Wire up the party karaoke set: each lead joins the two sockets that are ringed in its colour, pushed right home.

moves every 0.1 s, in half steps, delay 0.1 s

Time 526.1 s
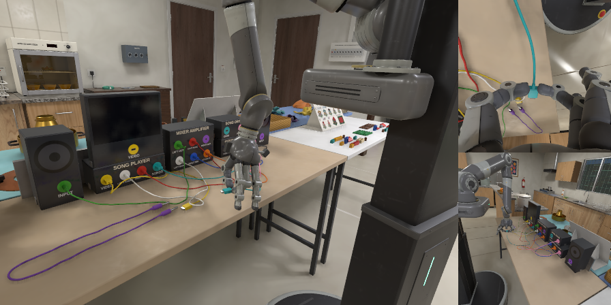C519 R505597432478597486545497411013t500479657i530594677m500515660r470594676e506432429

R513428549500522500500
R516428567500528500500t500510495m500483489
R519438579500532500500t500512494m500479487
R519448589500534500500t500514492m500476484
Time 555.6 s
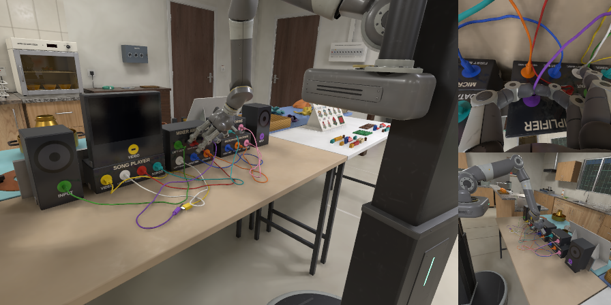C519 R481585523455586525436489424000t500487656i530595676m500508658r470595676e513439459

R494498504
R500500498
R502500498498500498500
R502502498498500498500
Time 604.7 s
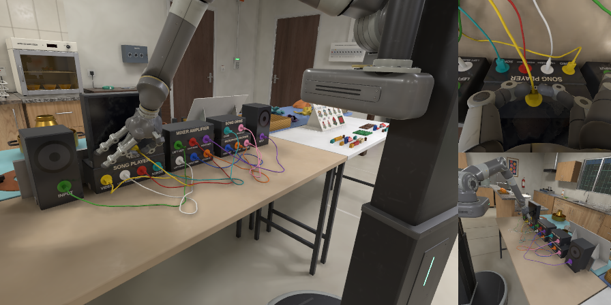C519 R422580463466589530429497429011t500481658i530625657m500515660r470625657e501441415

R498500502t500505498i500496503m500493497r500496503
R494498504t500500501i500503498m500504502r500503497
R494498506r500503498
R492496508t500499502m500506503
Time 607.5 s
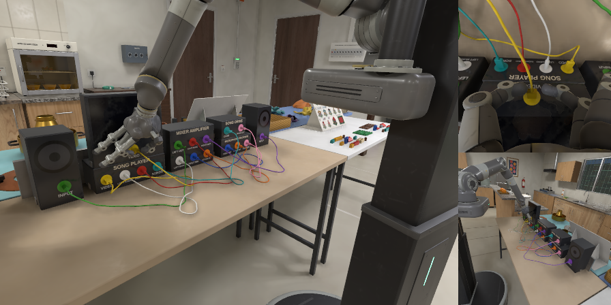C519 R420579464466589531429497430030t500470661i530625657m500523660r470625656e501441416

R512500491t500508496
R509500489t500511496r500497503
R506500492r500499501
hold
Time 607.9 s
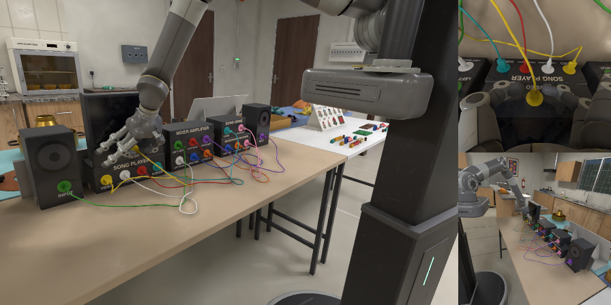C519 R422579463466589530429497430030t500470659i530625657m500523660r470625657e501441415

Rt500502499
R500498502r500501499
Rr500502498
hold
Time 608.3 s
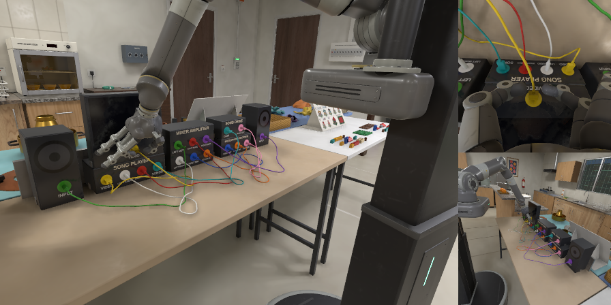C519 R422579462467589530429497430026t500474658i530625657m500523660r470623659e501441415

hold
R494500506500492500500
R489500513500484500500
R487500517500488500500
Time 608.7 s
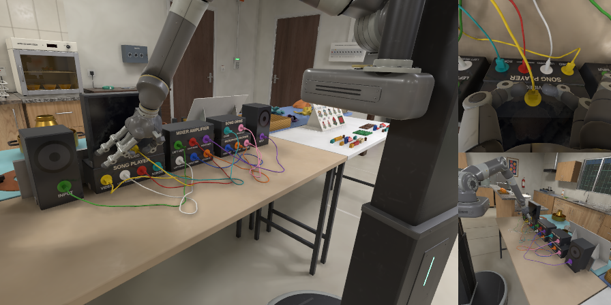C519 R421579463466589529432497427026t500474658i530625657m500523660r470623659e501440416

R489502515500494500500
R494502506
R496500502500498502500
hold
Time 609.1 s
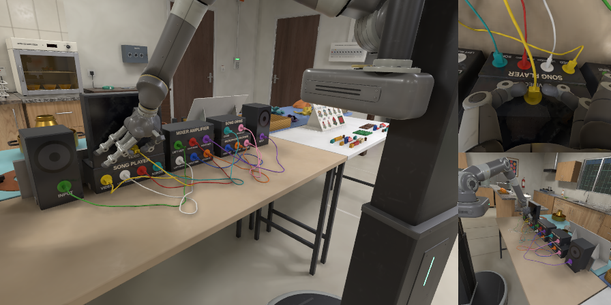C519 R419580465464589527435497424026t500474658i530625657m500523660r470623659e501441422

Rt500505500m500495500r500502498
hold
Rm500495500
Rt500503500m500496500
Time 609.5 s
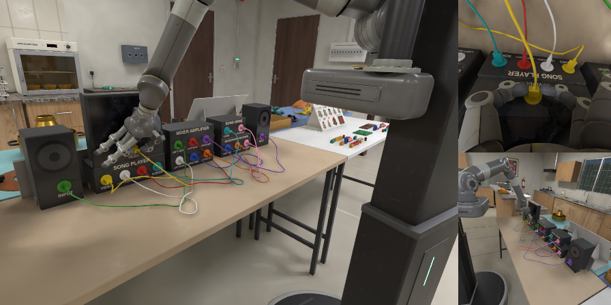C519 R419580466464589527435497424019t500478658i530625657m500520660r470622659e501441422

Rt500505497i500498502m500489494r500501499
Rt500511493i500494505m500480488r500497502
R500500502t500513492i500491508m500477485r500493505
Rt500512493i500492507m500480487r500492507
R502498502i500492506m500479488r500492506
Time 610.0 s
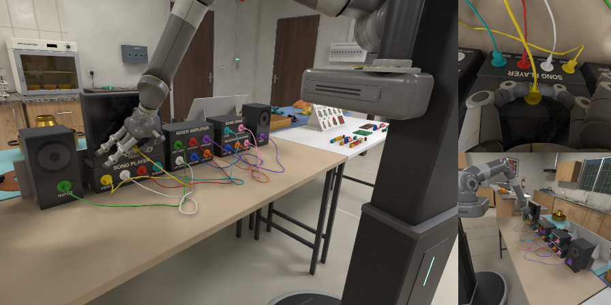C519 R419580466463589527436497423014t500480657i530619662m500517659r470618663e501441422

Rt500511495i500492506m500481490r500493505
Rt500510495m500483491r500492506
R502500500t500508496i500498501m500485493
R504500498500502500500t500507496m500487493
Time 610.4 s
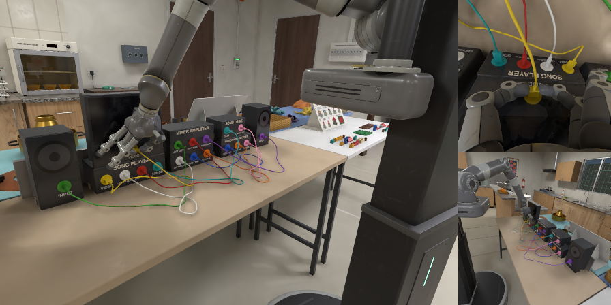C519 R419580466463589527436497423014t500480657i530609670m500517660r470616665e501441422

R504500496t500506497m500488494
Ri500497502m500489494r500494504
Rt500505497i500495503m500490495
Rt500505498i500496502
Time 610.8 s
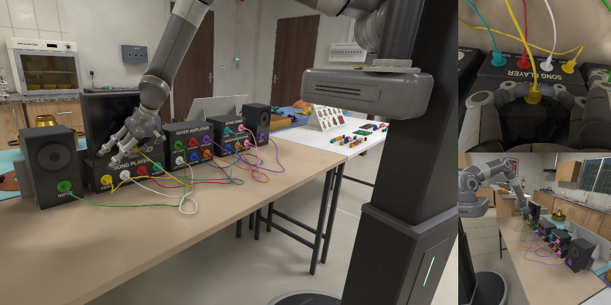C519 R419579466462589527437497423014t500479657i530607671m500517660r470613667e501441422

Rm500491496r500494504
Rt500503499i500501499m500495498r500497502
R502500500500502500500t500501500i500502499m500499500r500501500
R500500502t500499500m500501500
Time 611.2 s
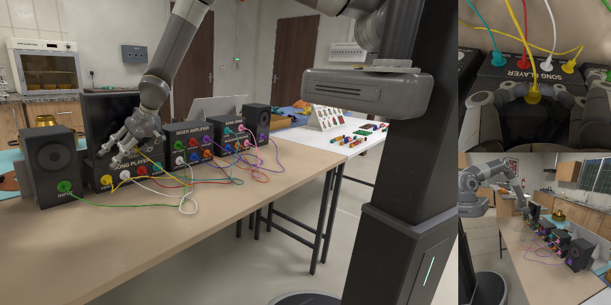C519 R419579465463589527437497423015t500479658i530603673m500517661r470613667e501441422

R500500500t500497499m500502499
R500498498t500496499m500503499r500501500
R502496498t500491501i500506497m500509499r500503498
R508488496500500500500t500490501i500512491m500511500r500506495
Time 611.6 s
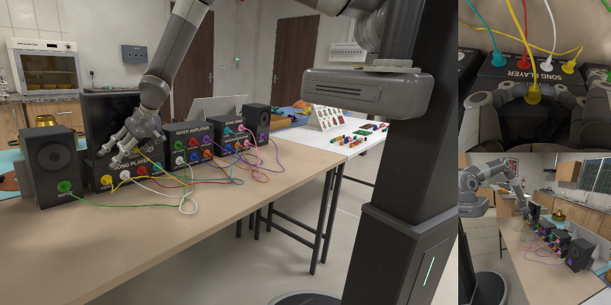C519 R419579465463589527437497423019t500477658i530605672m500519661r470614666e501441422

R512478491t500493500i500513491r500509492
R525468477498502498500i500512491r500508493
R544460457498504496500i500509493
R559458441496506496500
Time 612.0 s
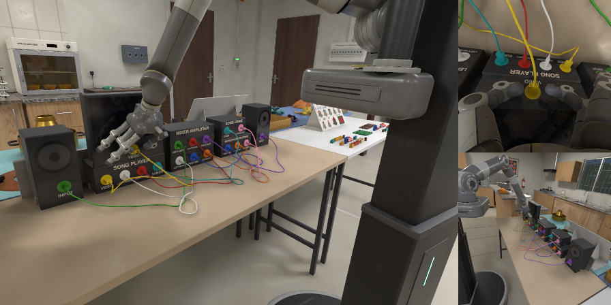C519 R422575463463589526436496423039t500468658i530619662m500530660r470621660e504435420

R566464430494506494500i500503497
R570472428494508492500r500501499
R570478428494508492500i500503498
R570478424494508494500i500504496
